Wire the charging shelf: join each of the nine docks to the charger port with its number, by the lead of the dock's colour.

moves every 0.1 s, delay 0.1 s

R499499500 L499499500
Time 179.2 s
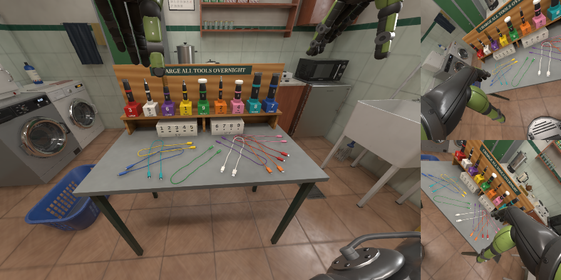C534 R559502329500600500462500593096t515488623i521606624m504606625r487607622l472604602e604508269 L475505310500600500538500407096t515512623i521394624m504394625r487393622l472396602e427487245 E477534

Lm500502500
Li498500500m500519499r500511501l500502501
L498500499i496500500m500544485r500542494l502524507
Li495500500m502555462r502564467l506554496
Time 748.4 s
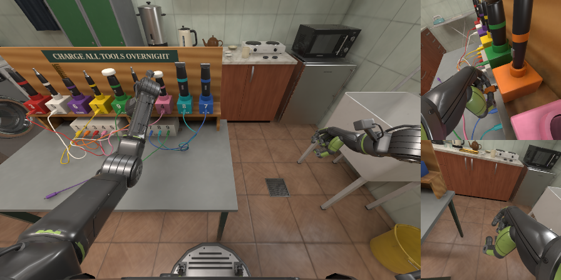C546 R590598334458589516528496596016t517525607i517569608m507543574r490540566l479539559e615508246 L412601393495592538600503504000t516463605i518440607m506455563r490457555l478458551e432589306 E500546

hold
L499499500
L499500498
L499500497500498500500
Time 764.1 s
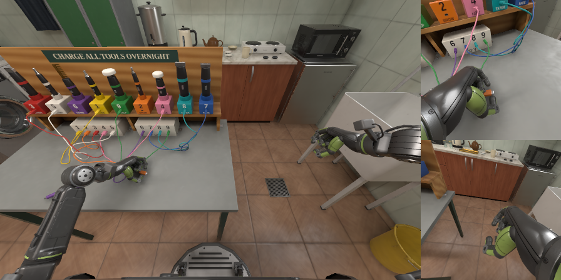C546 R590598334458589516527496596016t517525607i517569608m507543574r490540566l479539559e615508246 L423635332548588499490504401015t517474606i517432608m506456574r490460566l479461560e393617236 E500546

L486497505500508498500
L489497503500506499500
L494498501
hold
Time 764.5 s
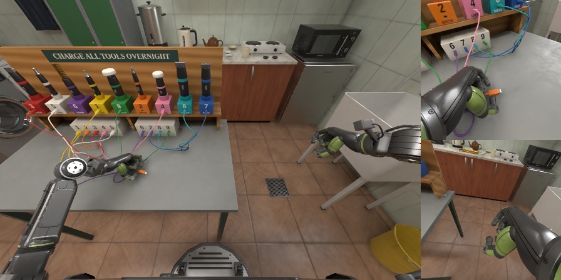C546 R590598334458589516527496596016t517525607i517569608m507543574r490540566l479539559e615508246 L418634333550587495481504402015t517474606i517432608m506456574r490460566l479461560e391614240 E500546

hold
hold
L502503502500503500500i500501500
L504505504500506500500
L504506504500506501500
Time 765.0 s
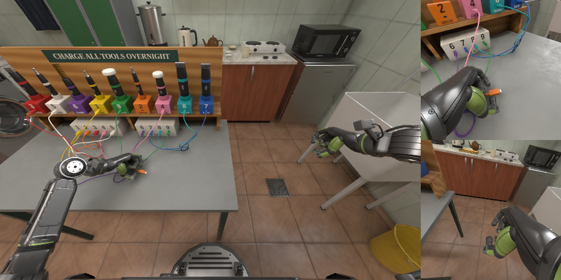C546 R590598334458589516527496596016t517525607i517569608m507543574r490540566l479539559e615508246 L419635334549587493478504402015t517474606i517432608m506456574r490460566l479461560e391614242 E500546

L503506502501504501500
L501506501501502500500
L501507500500501500500
L500507500
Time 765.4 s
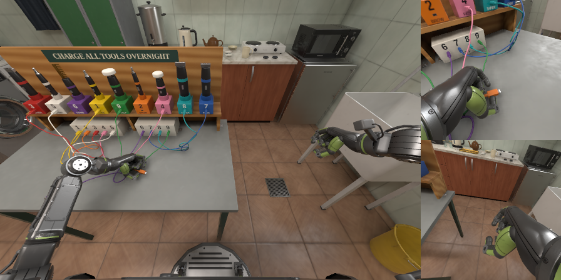C546 R590598334458589516528496596016t517525607i517569608m507543574r490540566l479539559e615508246 L420638335548587491473505404015t517474606i517433608m506456574r490460566l479461560e391614243 E500546

L499507500
hold
L500503499
Lt498500501
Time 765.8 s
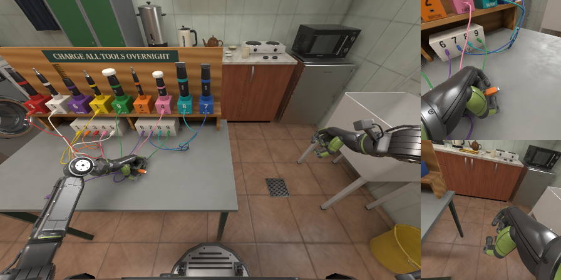C546 R590598334458589516527496596016t517525607i517569608m507543574r490540566l479539559e615508246 L420639335548587491473505404014t518474606i517433608m506456574r490460566l479461560e392615243 E500546

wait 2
L500501500
L499499501t497501501
L497500502t497501501
L497501501
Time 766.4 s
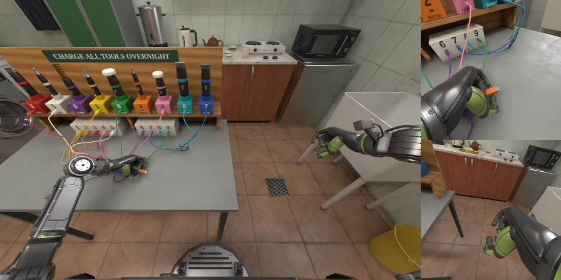C546 R590598334458589516528496596016t517525607i517569608m507543574r490540566l479539559e615508246 L420639335548587491473504404015t517474606i517433608m506456574r490460566l479461560e391614244 E500546

L498502500t498500501
Lt499495501i500505500
Lt500495500
L499503500i501505500
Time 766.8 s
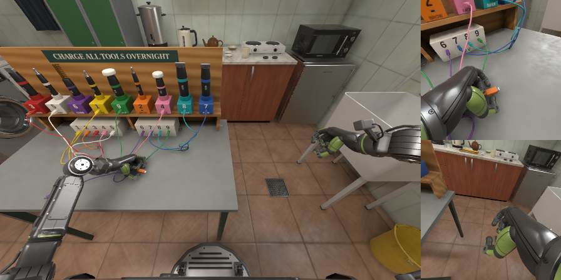C546 R590598334458589516527496596016t517525607i517569608m507543574r490540566l479539559e615508246 L419639335548587491473505404010t518471607i518436608m506456574r490460566l479461560e391614244 E500546

L499503500i501505500
Li501505500
Lt499498500i500505500
Lt499497501i500505500
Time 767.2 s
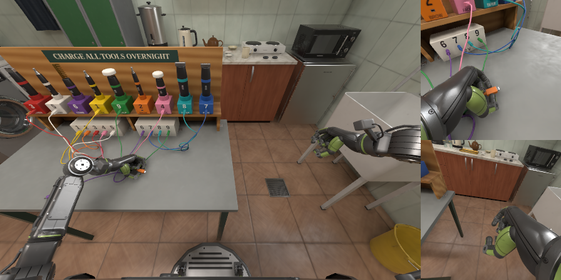C546 R590598334458589516527496596016t517525607i517569608m507543574r490540566l479539559e615508246 L419639335548587491473505404005t519469606i518441608m506456574r490460566l479461560e391614244 E500546

Lt499495498i501506497
Lt501482491i504517489m500500497r500500498l500500498
Lt503472482i507526479r500500497
L500500500t503469478i507528475m500500497l501500497
L499495500499499497500m500500497r500500497
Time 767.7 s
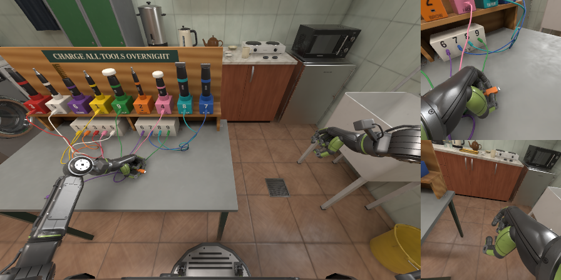C546 R590598334458589516527496596016t517525607i517569608m507543574r490540566l479539559e615508246 L419639335548587491473505404003t519467606i518442609m506456572r490460564l478461558e391614244 E500546

L499490500499500494500t503469477i507529475m500500497r500500497l501499497
L499491499499500495500t503473480i507528478m500500497
L500496499t502476484i506526482m500500497r500500497l500500498
Lt501480487i505523485m500500497l500500498
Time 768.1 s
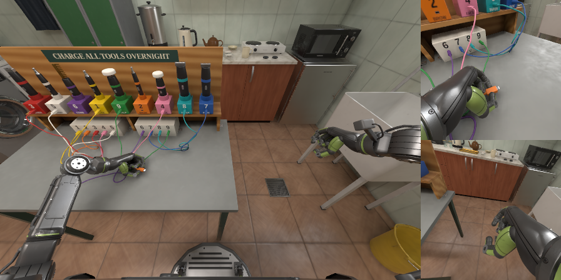C546 R590598334458589516527496596016t517525607i517569608m507543574r490540566l479539559e615508246 L419637335553584490474505404002t519466607i518441609m506456568r490460561l479460555e391614244 E500546

Lt500484490i504519488m500500497r500499497l500500498
Lt500484490i504519488m500500497l500499498
L500498500500500499500
L499493500498500494500m500499498r499499498l500499498
